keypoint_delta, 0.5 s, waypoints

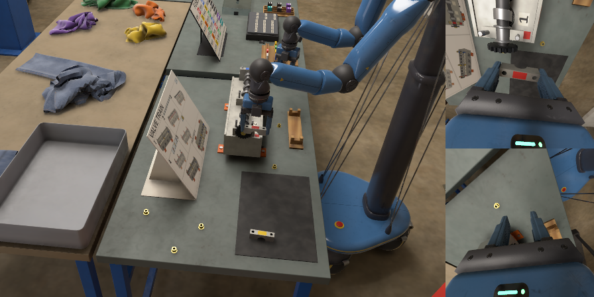R 314 928 1703, 0 100 0, 90 0 -44, 44. L 144 864 1182, 0 100 -1, 99 0 -16, 76. Base. Camera 1057, 2 63 78, 100 -4 0

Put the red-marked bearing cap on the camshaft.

R500500500 L464485562492500508510501493 B500500499
